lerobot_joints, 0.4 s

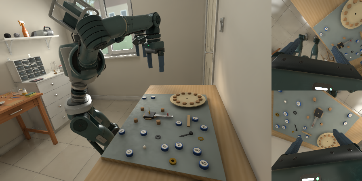R joints -6 111 20 113 -66 94 -151, 351 -388 294, 0 0 -100, 1 100 0, 106. L joints 108 0 -81 77 -74 102 -99, 410 -76 324, 0 0 -100, 0 -100 0, 110. Torso joints 386. Base. Camera 30 -1015 453, 29 89 -36, 93 -35 -13
{"right_j1.pos": -5.8, "right_j2.pos": 110.9, "right_j3.pos": 19.8, "right_j4.pos": 113.3, "right_j5.pos": -65.6, "right_j6.pos": 93.5, "right_j7.pos": -150.8, "right_grip.pos": 96, "left_j1.pos": 108.5, "left_j2.pos": -0.1, "left_j3.pos": -81.0, "left_j4.pos": 77.2, "left_j5.pos": -73.6, "left_j6.pos": 102.4, "left_j7.pos": -99.3, "left_grip.pos": 100, "t1.pos": 386.3, "forward.pos": 0.0, "left.pos": 0.0, "turn_left.pos": 0.0}

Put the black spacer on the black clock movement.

{"right_j1.pos": 1.8, "right_j2.pos": 101.8, "right_j3.pos": 12.2, "right_j4.pos": 116.2, "right_j5.pos": -73.1, "right_j6.pos": 97.1, "right_j7.pos": -144.0, "right_grip.pos": 43, "left_j1.pos": 108.5, "left_j2.pos": 0.0, "left_j3.pos": -81.0, "left_j4.pos": 77.3, "left_j5.pos": -73.6, "left_j6.pos": 102.4, "left_j7.pos": -99.3, "left_grip.pos": 100, "t1.pos": 386.3, "forward.pos": -0.1, "left.pos": 0.1, "turn_left.pos": 0.0}
